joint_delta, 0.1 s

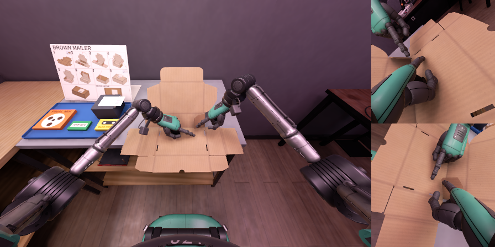R joints 48 31 -36 97 58 -99 -31, 486 -154 855, -13 -35 -93, 30 88 -37, 0, tips 38 83 86, 24 146 94, 6 36 72, -9 33 67, -19 33 63. L joints 41 25 -38 88 69 -78 -55, 491 60 783, 1 -1 -100, -4 100 -1, 0, tips 34 -77 84, 28 -145 95, 4 -37 76, -9 -33 67, -20 -34 62. Torso joints 237. Base. Head 0 41. Camera 140 0 1285, 66 0 -75, 0 -100 0

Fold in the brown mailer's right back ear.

R402588581625549525533500t501500500i503493508m500499500r500500501l501501500 L502499490493486499501500t498490497i498504504m503502493r500500500l500500500 B500500500
